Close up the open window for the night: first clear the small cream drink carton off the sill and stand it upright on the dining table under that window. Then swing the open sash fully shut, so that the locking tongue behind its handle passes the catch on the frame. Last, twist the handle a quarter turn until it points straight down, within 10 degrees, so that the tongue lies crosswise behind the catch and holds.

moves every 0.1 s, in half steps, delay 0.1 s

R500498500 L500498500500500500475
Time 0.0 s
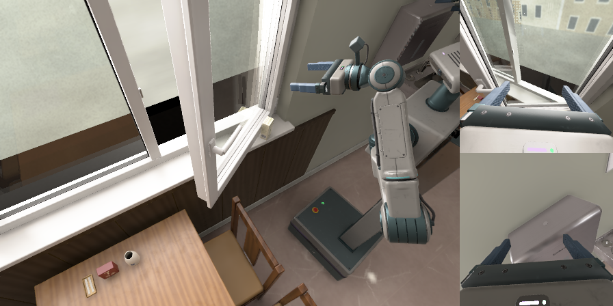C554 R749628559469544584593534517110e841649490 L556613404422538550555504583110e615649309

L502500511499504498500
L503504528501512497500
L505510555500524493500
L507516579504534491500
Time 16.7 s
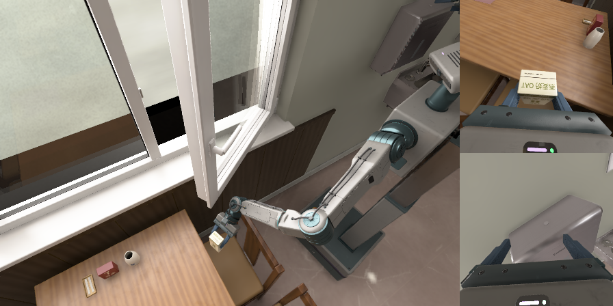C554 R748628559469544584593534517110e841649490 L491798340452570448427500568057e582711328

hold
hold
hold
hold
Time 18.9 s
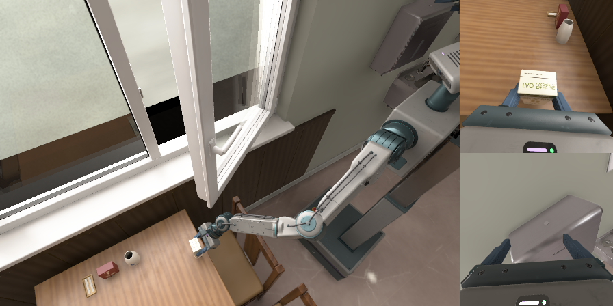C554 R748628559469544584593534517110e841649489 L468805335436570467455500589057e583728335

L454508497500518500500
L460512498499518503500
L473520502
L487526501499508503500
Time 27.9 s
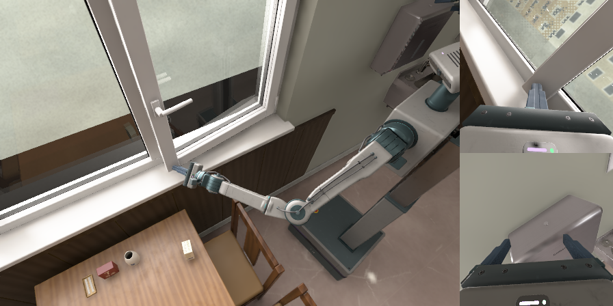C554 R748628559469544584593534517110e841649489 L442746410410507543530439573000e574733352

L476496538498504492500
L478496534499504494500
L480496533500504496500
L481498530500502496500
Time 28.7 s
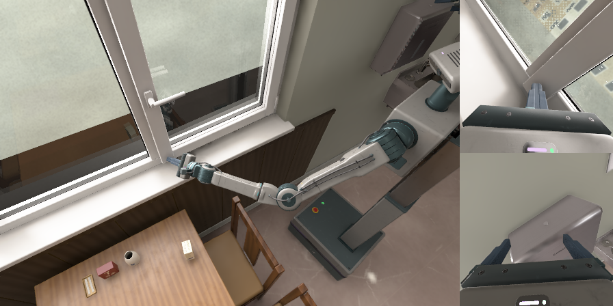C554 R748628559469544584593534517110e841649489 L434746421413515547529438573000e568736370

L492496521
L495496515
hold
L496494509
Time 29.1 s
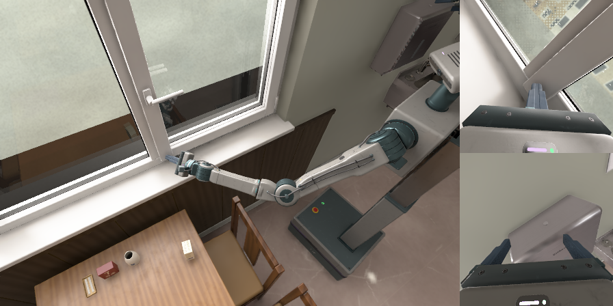C554 R749628559469544584593534517110e841649490 L432746424414516548529437572000e566735374

hold
hold
hold
L505490497497502499500
L513480483496506500500
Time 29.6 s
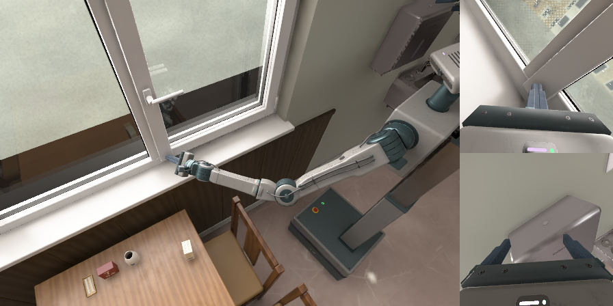C554 R749628559469544584593534517110e841649489 L432746424414516548529437572000e566735374

L523448472501512495500
L532414465513514487540
L537382469524518481540
L535366477529518478540
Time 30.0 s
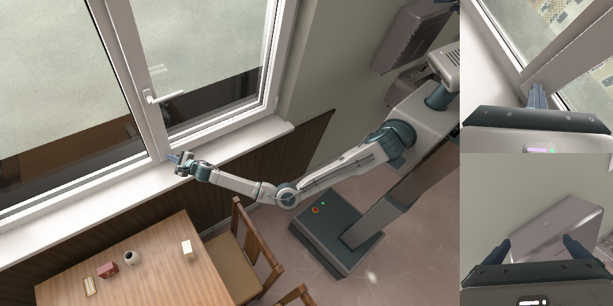C554 R748628560469544584593534517110e841649489 L434738421417518553530434569000e567732367

L534358487532518476540
L532356495531518474533
L534356499531518474500
L536354498531518474500
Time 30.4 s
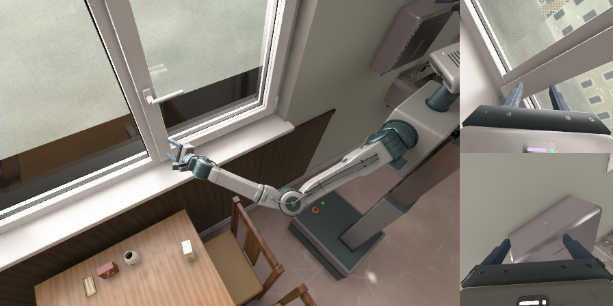C554 R748628559469544584593534517110e841649489 L439717419425519564527420554054e566721357

L539354495531516474500
L543354493532516476500
L544354492532516476500
L547356493532516476500
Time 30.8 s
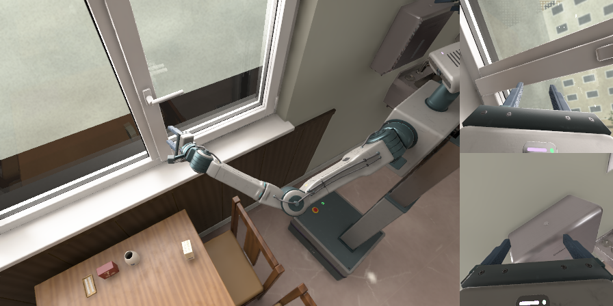C554 R748628559469544584593534517110e841649489 L445695418434516573519409537054e564711352

L548356495532516476500
L549356497533516478500
L548360502536516479500
L543366510535514481500
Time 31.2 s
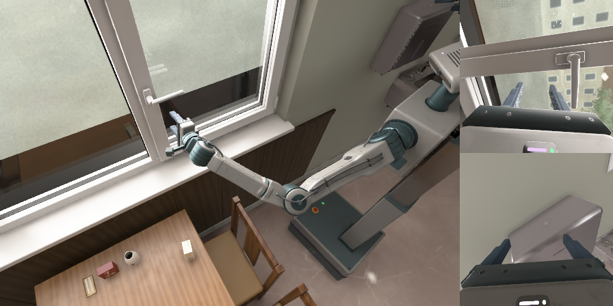C554 R748628559469544584593534517110e841649489 L452672418442510581509402519054e563704350

L531386517530512484500
L518412519523508489500
L507444517515504494500
hold
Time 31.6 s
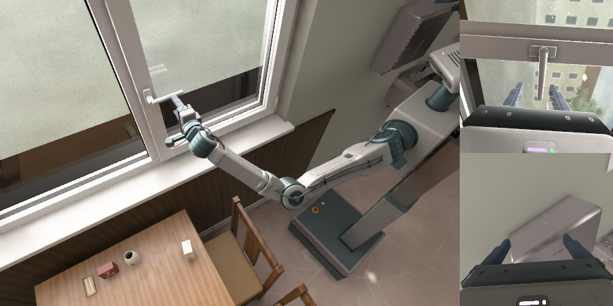C554 R749628559469544584593534517110e841649489 L456657419448502585502400504054e560702355

hold
hold
hold
hold
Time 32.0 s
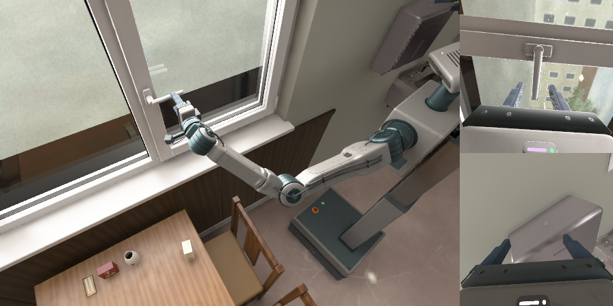C554 R748628559469544584593534517110e841649489 L456654421448500586500400500054e559702358

hold
hold
hold
L504498500
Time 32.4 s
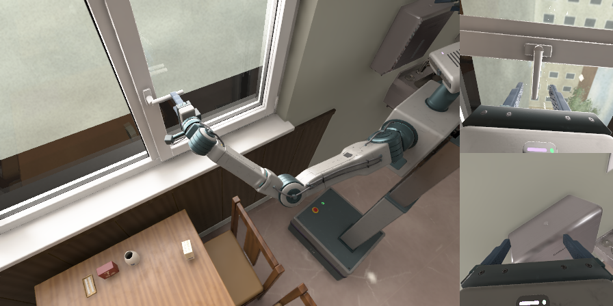C554 R748628559469544584593534517110e841649489 L456654421448500586500400500054e559702358

hold
hold
hold
hold
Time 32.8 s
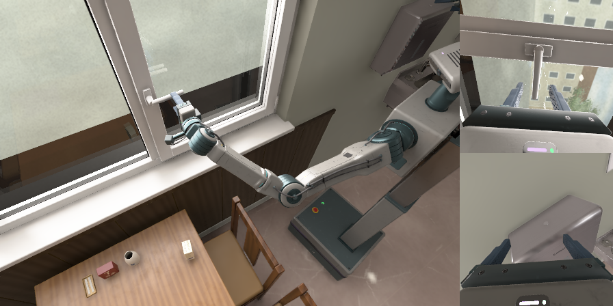C554 R748628559469544584593534517110e841649489 L456654421448500585500400500054e559702358

hold
L504498514496500498488
L504498530492500495500
L504500546488500491500
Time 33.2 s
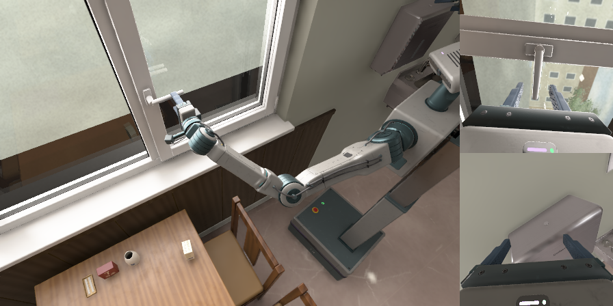C554 R748628559469544584593534517110e841649489 L456654422448501585500400501054e559702358

L502500559485500490500
L498500564485500490500
L496500560486500492500
L498498543
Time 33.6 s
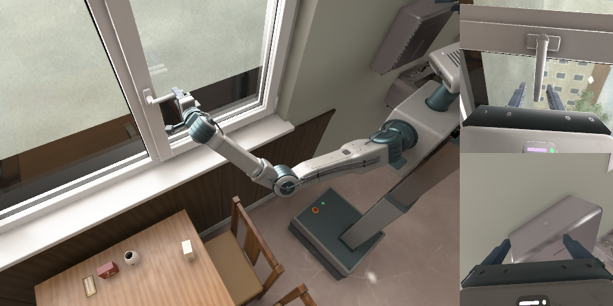C554 R748628559469544584593534517110e841649489 L456655431449510585494401509042e556702368

hold
hold
L503496498500500500460
L503496498500500500460
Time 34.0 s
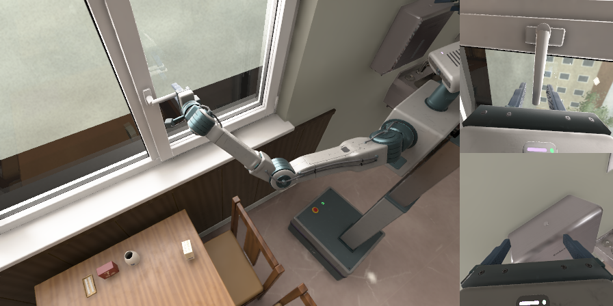C554 R748628560469544584593534517110e841649489 L455655435449514585493401512042e554702375

L502496499500500500460
hold
L503496501500500500479
hold
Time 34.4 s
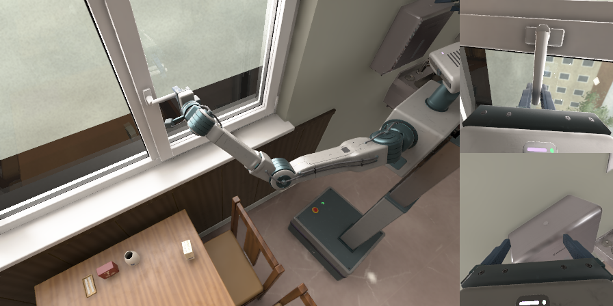C554 R748628559469544584593534517110e841649489 L455655435449514585493401512016e554702375

L503498501
L500500507
L495506512499500503500
L492520514492500514500
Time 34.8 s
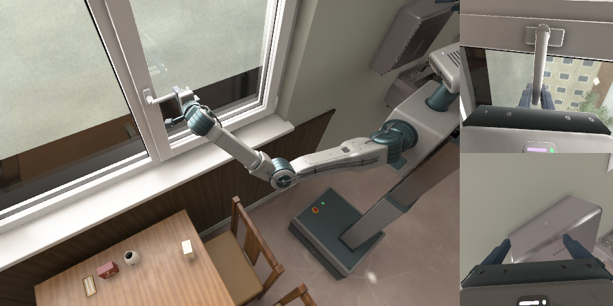C554 R748628559469544584593534517110e841649489 L455655435449514585493401512016e554702375

L489536513484500528500
L486552511475500540500
L482566508467500547500
L476570507466500548500
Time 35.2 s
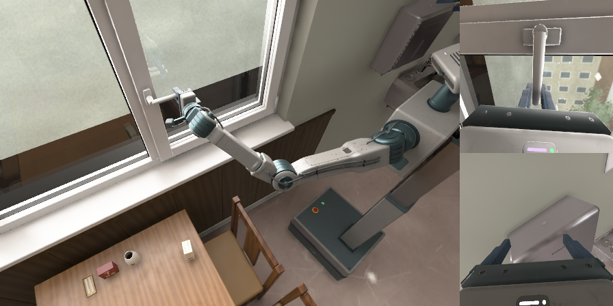C554 R750628559468543584592534517110e841649490 L455656435447512584502401515017e554703375

L472570503466500548500
L468570500465500546500
L462568499465500546500
L459566497465498546500
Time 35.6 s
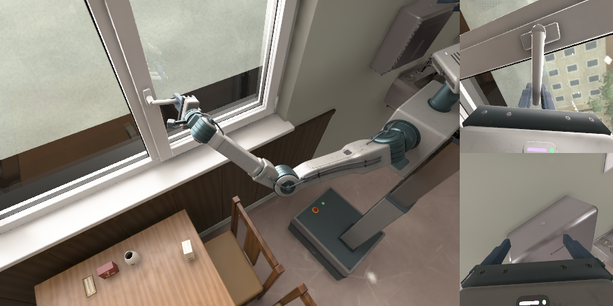C554 R751628559468543584592534517110e841649490 L453663434444510582529409531017e556707371

L455564494466498548500
L448564491466498548500
L445560489466498548500
L441558486466496548500
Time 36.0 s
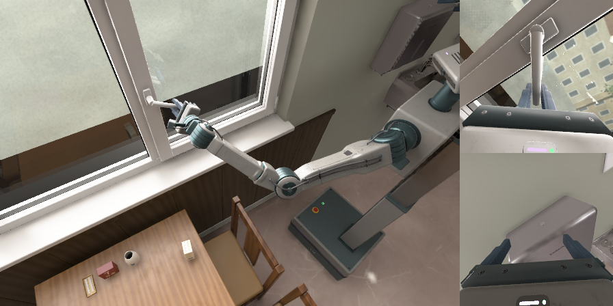C554 R751628559468543584592535517110e841649489 L451669432442508581549424543018e557709369

L435554485466496548500
L432550482467496547500
L428546480467494547500
L427540478469494546500
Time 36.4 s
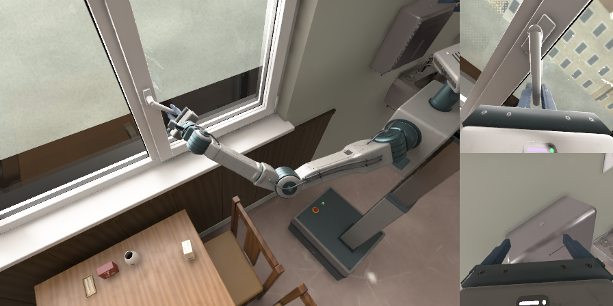C554 R752628559468543584592535517110e841648489 L447673430441506580566446553018e557709370

R477496500 L423536476470494548500
L420528475470494548500
L420522475470496548500
L422514474472496547500
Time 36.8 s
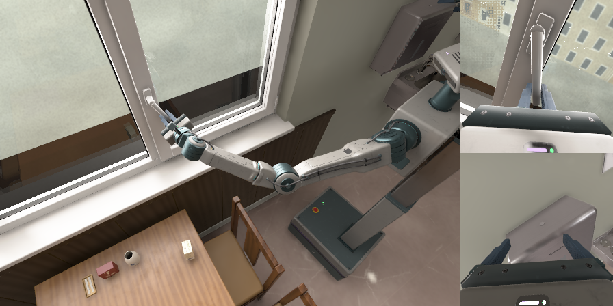C554 R752628559468543584592535517110e841648488 L440677426439504579575472560018e556708373

L427506475474496546500
L441502479480496537500
L454498481
L479496484
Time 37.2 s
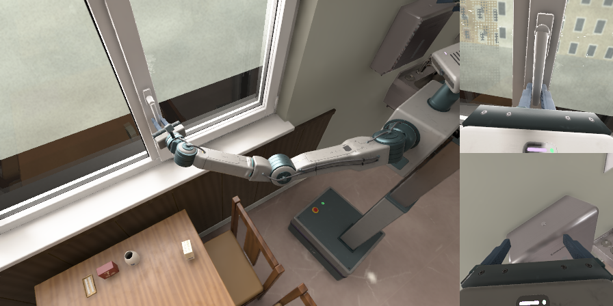C554 R751628559468544584592534517110e841649489 L434678422439501579579499561017e553702379

L499496487501494502500
L506494490
R491496493
hold
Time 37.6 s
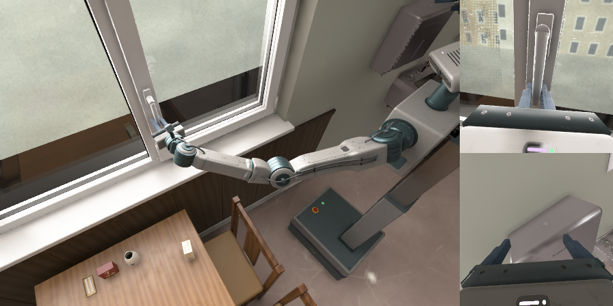C554 R748628560469544584593534517110e841649490 L433678422438501579579500562016e554703377

hold
hold
hold
L505494492501498502540
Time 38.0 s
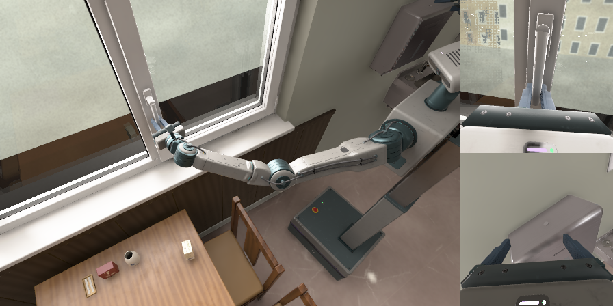C554 R748628560469544584593534517110e841649490 L433678421438501578578500562016e554705376

L505494492501498502540
L505494492501498502540
R505498497 L505494492501498502540
L505494492501498502540
L505494492501498502533
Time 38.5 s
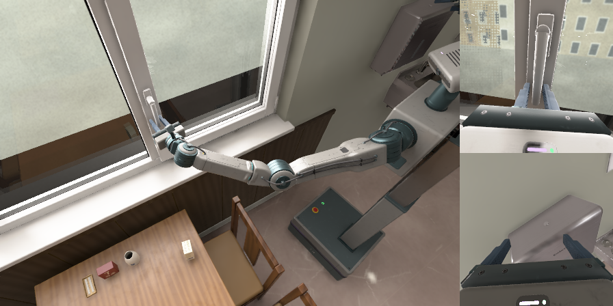C554 R748628560469544584593534517110e841650490 L434678421437501578578500563038e554705375

L503496498
L501498502500500500500
L503500501
L515504486499504498500
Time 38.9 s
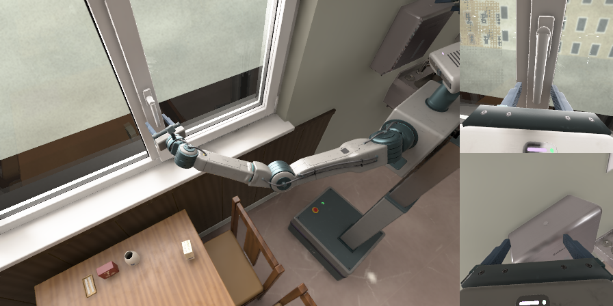C554 R748628559469544584593534517110e841649490 L434678420437500578578500563060e555705375

L529510467496508498500
L544524437494514497500
L546536413491516496500
L521540397496508500500
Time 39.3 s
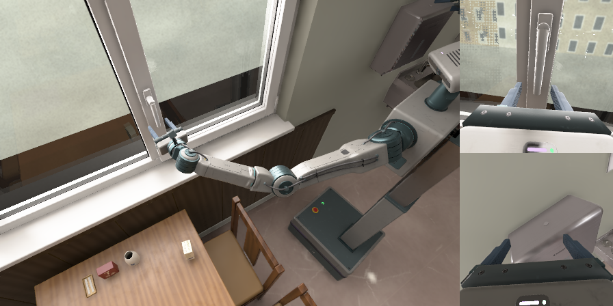C554 R748628560469544584593534517110e841649490 L437681415440503580580500560060e556706370

L489536395504496502500
L471526408506488503500
L471518427508486502500
L482510455
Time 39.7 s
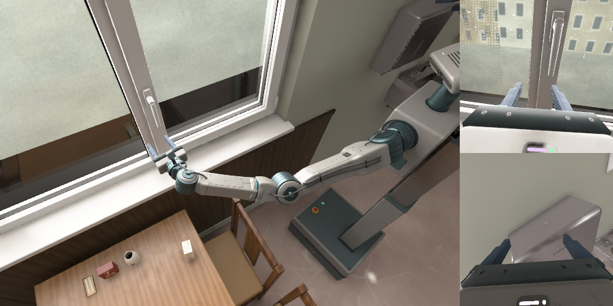C554 R749628559469544584593534517110e841649490 L437687401440502580580501560060e558704362

hold
hold
hold
L503496498
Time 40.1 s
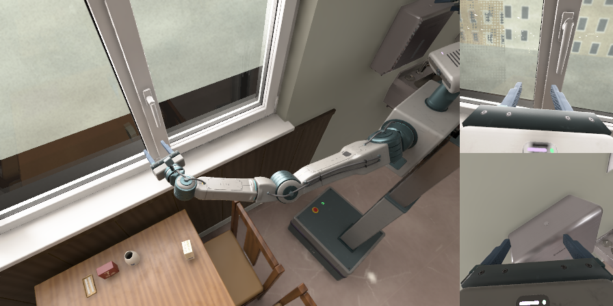C554 R748628559469544584593534517110e841649490 L435688395437500578578500563060e558703362

hold
hold
hold
hold
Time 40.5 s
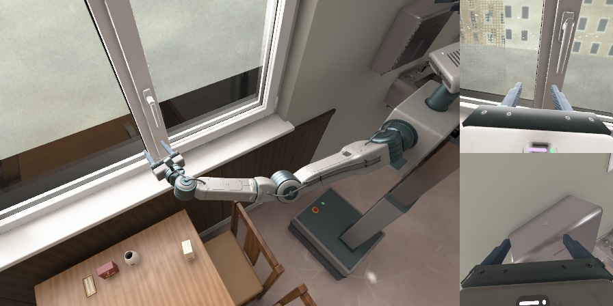C554 R748628559469544584593534517110e841649490 L434689395437500578578500563060e558703363

hold
hold
hold
hold
hold
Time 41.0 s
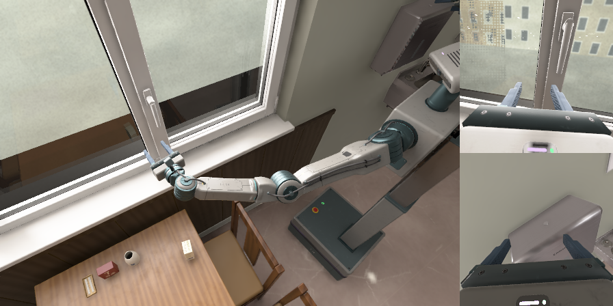C554 R748628559469544584593534517110e841649490 L435688395437500578578500563060e558703363

hold
hold
hold
hold
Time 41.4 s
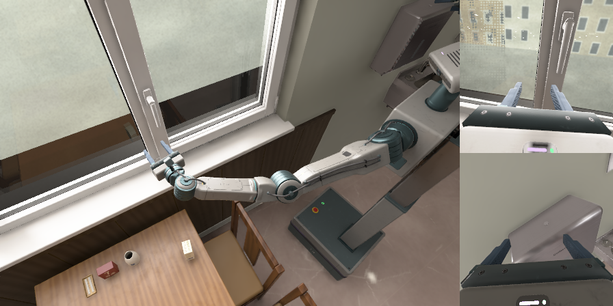C554 R748628559469544584593534517110e841649490 L435689395437500578578500563060e558703363

hold
hold
hold
hold
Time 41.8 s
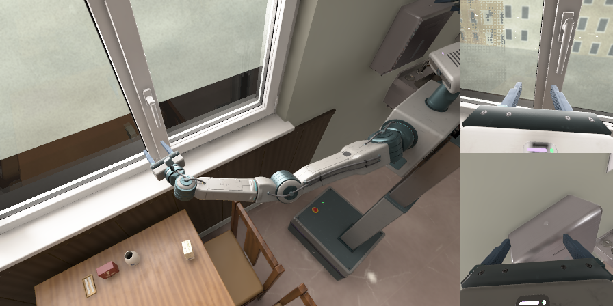C554 R748628559469544584593534517110e841649490 L435688395437500578578500563060e558703363

done
